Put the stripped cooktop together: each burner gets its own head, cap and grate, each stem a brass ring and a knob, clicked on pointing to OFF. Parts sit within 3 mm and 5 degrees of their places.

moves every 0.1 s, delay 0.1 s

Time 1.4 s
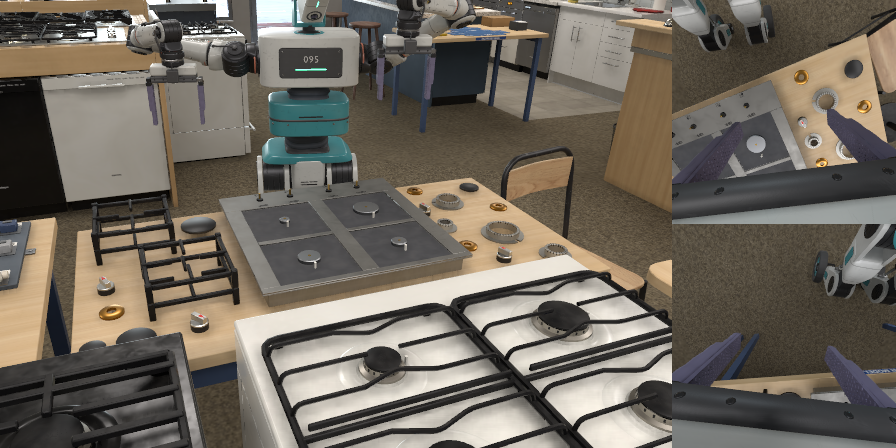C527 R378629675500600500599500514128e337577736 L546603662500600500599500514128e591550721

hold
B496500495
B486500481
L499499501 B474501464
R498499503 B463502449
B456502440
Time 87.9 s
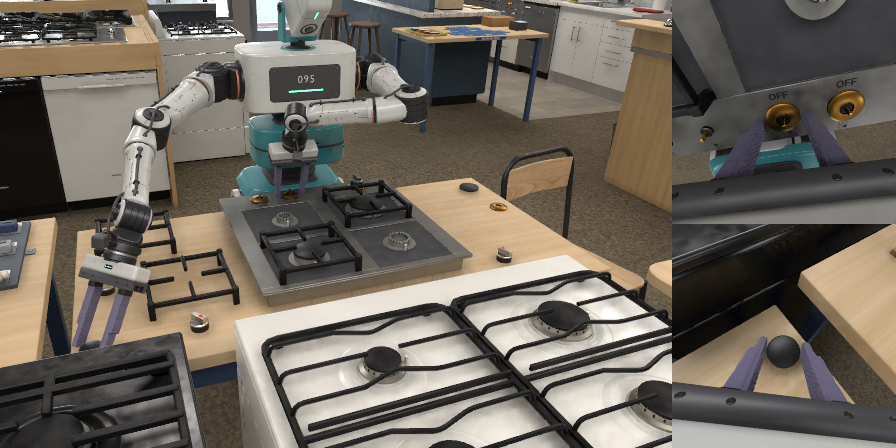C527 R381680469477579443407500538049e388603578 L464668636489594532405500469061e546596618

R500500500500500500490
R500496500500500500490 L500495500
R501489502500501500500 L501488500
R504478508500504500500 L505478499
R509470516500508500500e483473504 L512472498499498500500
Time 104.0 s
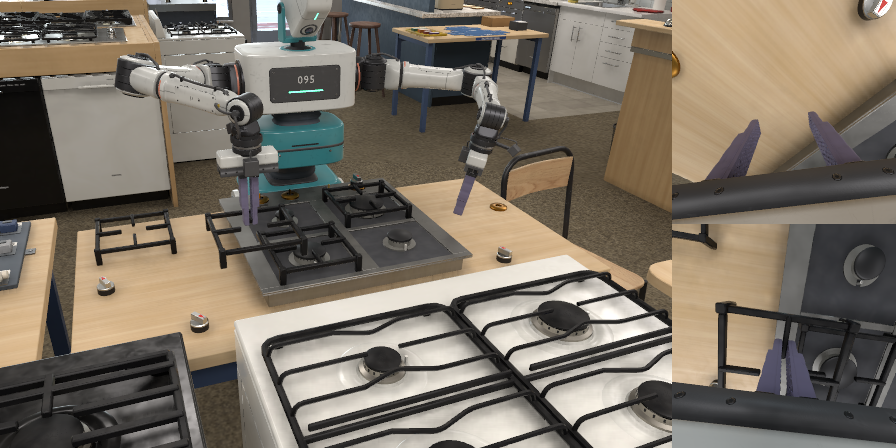C527 R451650550499600501593501536007e384572581 L586667615480598505472499404073e602595686

R551497516e540495492 L543509543502497505500
R551497516e542496494 L542509543502497505500
R551497516e543496497 L541508541502498505500
R551497516e544499499 L536506536501498504500
R551497516e545500502 L529504530501498503500
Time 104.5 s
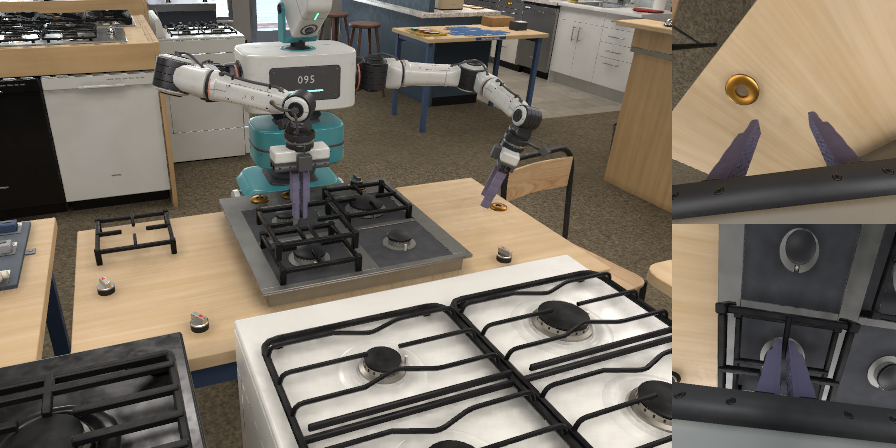C527 R479649559499600501593501536007e408570577 L610672638470595507476500403073e601595702

R551497517e546500505 L520503521501499502500
R551496516e546501508 L512502513
R551497516e546504511 L506501506
R550498516e547504515
R550497516e547505519
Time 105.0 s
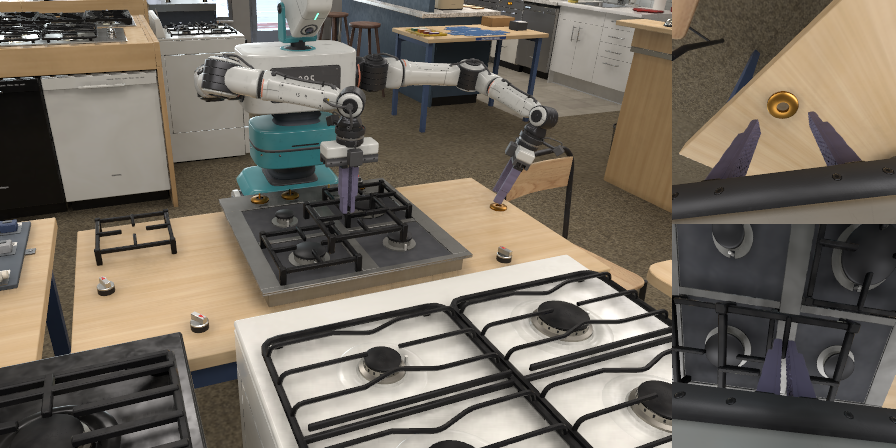C527 R508649568499600502593501536007e435573580 L620673648466594507478500402073e601595705

R549498515e547507523
R542503513e541509523
R533509510
R520516505
R509521500
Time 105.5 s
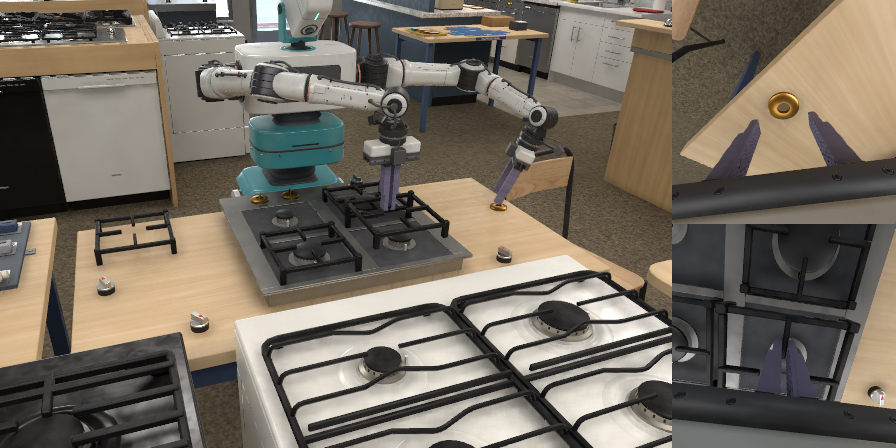C527 R532652577499600502593500536007e459579592 L620673648467594507478500402073e601595704

R502518498
R500510499
R500502499
hold
hold
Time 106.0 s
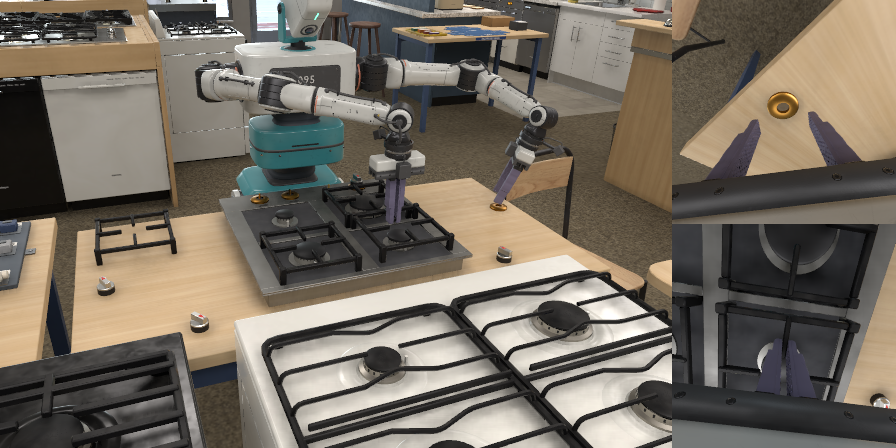C527 R534661577500600501593500536007e462584593 L620673648467594507478500402073e601595704

R499500499498500499500 L499503500
R499502499497500499500 L499507500
R500502499 L499512500
L500515500
R500500500 L500514501
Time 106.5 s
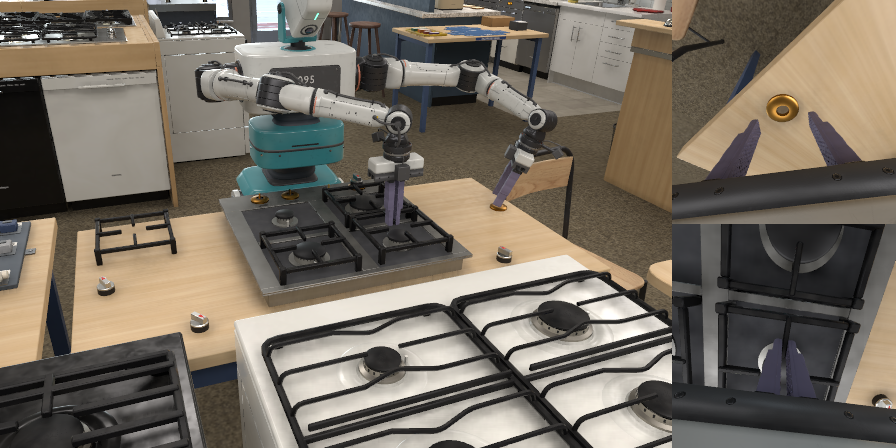C527 R534662577500600500593500536007e461584593 L619676648467594507478500402073e601595704

R500501500 L500509501
R500501499 L500504500500500500500
R501500499
hold
R500499500
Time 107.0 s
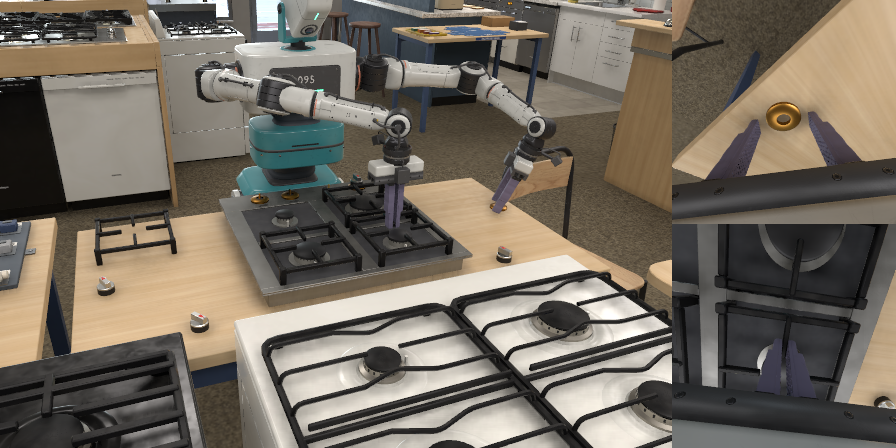C527 R534664577500600500593500536007e461585593 L620681648467594508478500402073e601596702

hold
hold
R500497500
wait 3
R500500500500500500511 L500500500500500500460
L500500500500500500460
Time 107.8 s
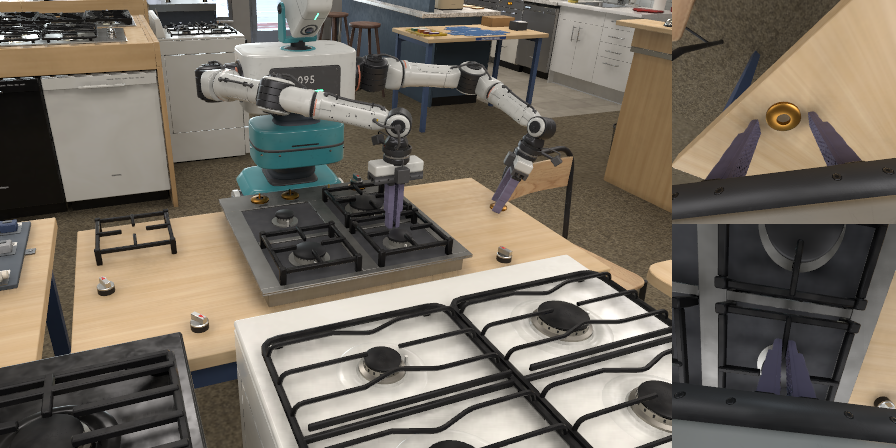C527 R534664577500600500593500536007e461585592 L620681648467594508478500402073e601596703

R500500500 L500500500500500500460
hold
L500500500500500500460
L500500500500500500460
L500500500500500500490
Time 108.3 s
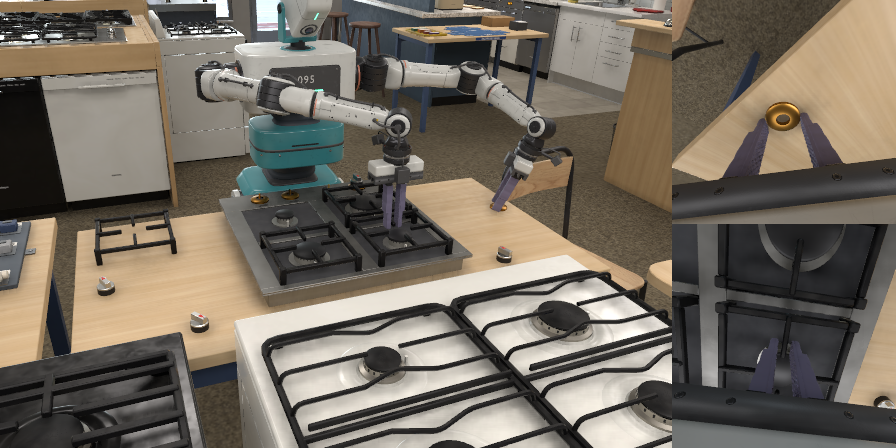C527 R534664577500600500593500536018e461585593 L620681648467594507478500402049e601596702

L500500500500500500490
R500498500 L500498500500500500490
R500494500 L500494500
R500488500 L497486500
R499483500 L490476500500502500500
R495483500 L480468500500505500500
